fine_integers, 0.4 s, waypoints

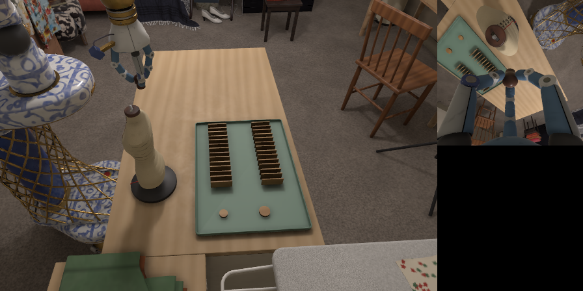R 476 -237 370, 0 1 -100, -39 92 1, 23, tips 0 -19 145, 17 9 146, -17 10 146. Base. Camera 638 -859 803, 4 66 -75, 100 -7 0
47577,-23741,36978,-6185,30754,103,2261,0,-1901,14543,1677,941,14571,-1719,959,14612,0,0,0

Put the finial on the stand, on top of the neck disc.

46127,-29160,38032,-7765,30458,69,783,0,-1265,14261,767,427,14100,-712,434,14113,-19,1,0
